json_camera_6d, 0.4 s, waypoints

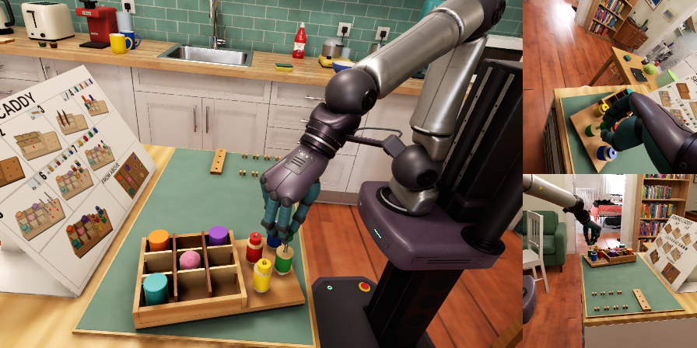R 43 92 505, -10 85 52, -74 29 -61, 12, tips 15 32 124, 24 61 125, 6 59 125, -10 43 56, -22 42 51. Base. Camera 1310, 10 -85 -52
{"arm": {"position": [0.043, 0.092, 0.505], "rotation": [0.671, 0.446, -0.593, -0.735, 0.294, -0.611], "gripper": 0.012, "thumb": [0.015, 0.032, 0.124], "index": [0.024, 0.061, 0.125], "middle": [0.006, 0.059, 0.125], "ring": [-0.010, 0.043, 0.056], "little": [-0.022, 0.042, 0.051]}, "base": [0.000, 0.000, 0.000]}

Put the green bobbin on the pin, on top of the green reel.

{"arm": {"position": [0.045, 0.098, 0.504], "rotation": [0.674, 0.440, -0.593, -0.732, 0.292, -0.616], "gripper": 0.001, "thumb": [0.016, 0.046, 0.120], "index": [0.023, 0.054, 0.123], "middle": [0.006, 0.052, 0.123], "ring": [-0.011, 0.044, 0.055], "little": [-0.021, 0.042, 0.051]}, "base": [0.000, 0.000, -0.001]}
